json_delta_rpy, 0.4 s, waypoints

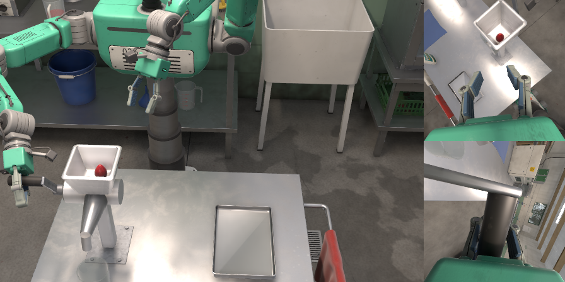R 800 -178 292, 84 32 -44, 45 4 89, 0. L 545 74 425, 52 -25 -82, -43 -90 0, 48. Base. Camera 1554 379 1186, -76 -9 -65, -12 99 0

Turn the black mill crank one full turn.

{"right": {"position": {"x": 35.3, "y": 2.2, "z": -67.4}, "rotation": {"roll": 0.2, "pitch": -0.2, "yaw": -0.1}}, "left": {"position": {"x": 1.6, "y": -0.2, "z": -0.7}, "rotation": {"roll": 0.0, "pitch": 0.1, "yaw": 0.0}}, "base": {"forward": -0.1, "left": -0.2, "turn_left": 0.0}}
